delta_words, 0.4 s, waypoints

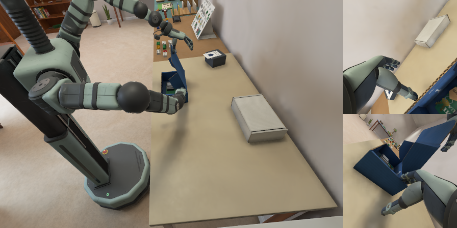R -8 618 694, 7 92 37, 17 -38 91, 81, tips 13 -11 103, 18 89 104, 3 90 105, -10 90 102. L 22 408 855, 16 99 0, -98 16 6, 81, tips 13 9 104, 18 -89 104, 3 -89 105, -11 -90 102. Base. Camera 1462, -7 72 69, 100 9 0

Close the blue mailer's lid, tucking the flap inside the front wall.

R down 2 tipnear 1 cw 1t500500500i500500500m501498501r500499500 L left 70 down 50 tipleft 1t500502499i500500501m500499500r500500500 B500501500
